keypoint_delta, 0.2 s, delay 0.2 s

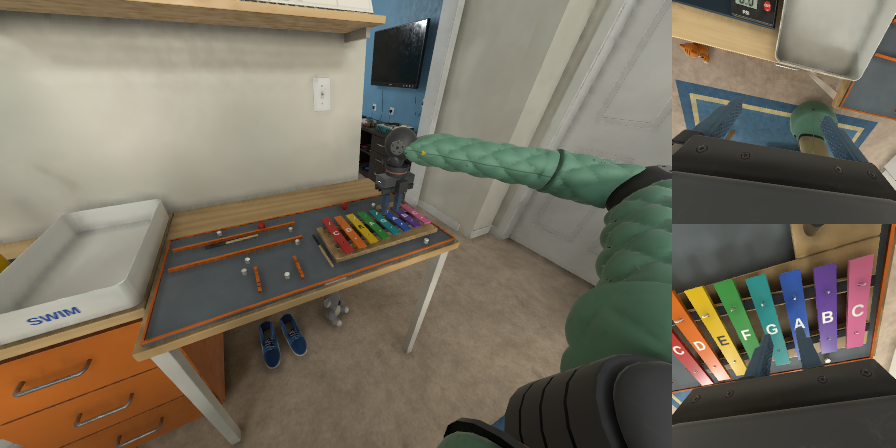R 180 373 640, 0 100 0, 92 0 40, 33. L -657 154 204, 0 100 0, 92 0 40, 110. Base. Head -24 34. Camera 1225, 0 56 83, 100 0 0

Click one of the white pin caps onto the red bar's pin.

R391505447509501503492501496 L499500500501501500501501500 B500500500
